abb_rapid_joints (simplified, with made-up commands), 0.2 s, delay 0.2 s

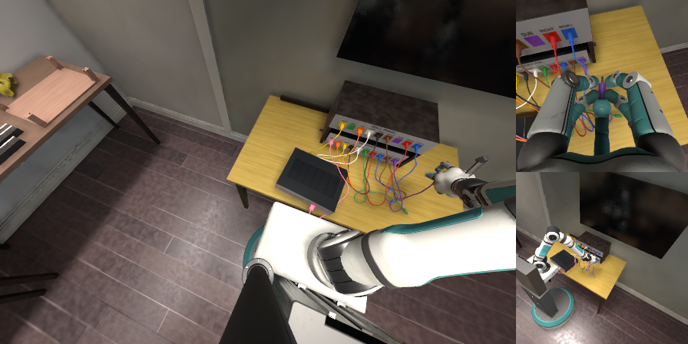R joints 47 22 123 100 23 17, 524 -361 1005, 68 -17 -71, -70 -43 -57, 20, tips 0 -22 146, 21 -7 147, 7 9 143, 12 -17 93, -12 -3 143. Torso joints 714. Base. Camera -3 207 1638, 39 16 -91, 37 -93 0
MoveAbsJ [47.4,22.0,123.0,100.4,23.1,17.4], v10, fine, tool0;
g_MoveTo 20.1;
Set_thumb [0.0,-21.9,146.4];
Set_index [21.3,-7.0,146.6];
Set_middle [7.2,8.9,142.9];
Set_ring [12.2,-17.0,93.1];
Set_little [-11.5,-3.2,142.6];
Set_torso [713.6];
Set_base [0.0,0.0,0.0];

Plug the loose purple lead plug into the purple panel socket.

MoveAbsJ [41.6,21.3,124.4,103.1,23.7,15.2], v200, fine, tool0;
g_MoveTo 4.9;
Set_thumb [0.0,-21.7,147.2];
Set_index [21.3,-6.4,147.2];
Set_middle [-2.4,1.9,135.7];
Set_ring [12.0,-16.7,93.6];
Set_little [-1.0,2.6,134.9];
Set_base [0.2,0.0,0.0];
